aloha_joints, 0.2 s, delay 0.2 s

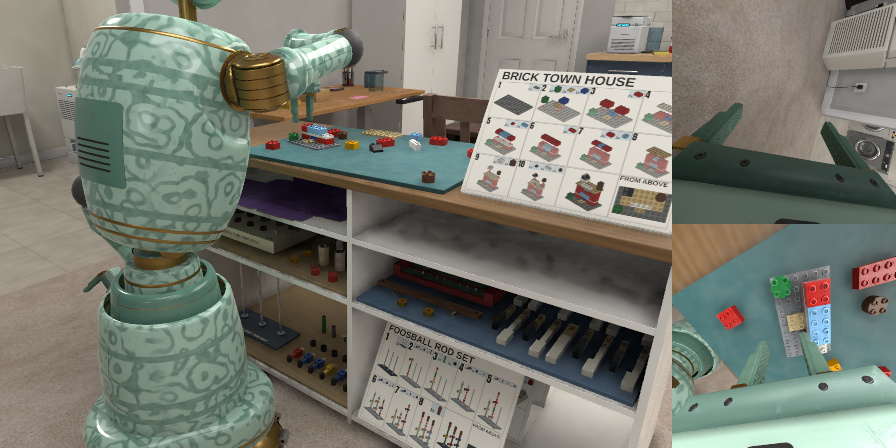R joints 118 2 -96 72 135 -108 25, 567 33 880, 0 -1 -100, 98 -20 1, 43. L joints -15 0 3 63 114 81 17, 18 392 361, -43 63 -64, -4 70 72, 110. Torso joints 161. Base. Camera -648 -1021 1148, 74 57 -36, 60 -80 -1
[-0.254, 0.008, 0.056, 1.096, 1.997, 1.413, 0.301, 1.00, 2.062, 0.036, -1.668, 1.256, 2.365, -1.881, 0.442, 0.39, 0.161, 0.000, 0.000, 0.000]

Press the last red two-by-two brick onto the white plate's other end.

[-0.254, 0.008, 0.056, 1.096, 1.998, 1.413, 0.300, 1.00, 2.084, 0.057, -1.675, 1.609, 2.337, -1.792, 0.612, 0.39, 0.161, 0.000, 0.000, 0.000]
